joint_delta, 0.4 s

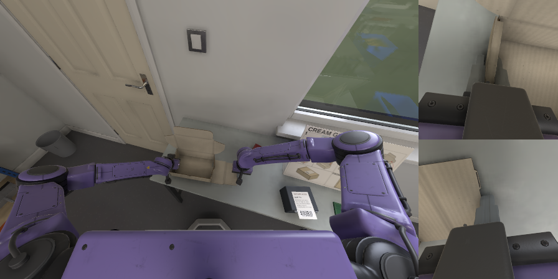R joints 85 37 51 104 -91 -60 101, 405 -169 13, 0 -1 -100, -17 -99 1, 0. L joints 62 52 72 107 -148 -56 96, 492 195 23, 57 -7 -82, -17 -98 -4, 14. Torso joints 842. Base. Head 0 55. Camera 117 -3 768, 57 0 -82, 0 -100 0

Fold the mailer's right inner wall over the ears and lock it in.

R526578539570507555448502 L485485500480468494519495 B500500500
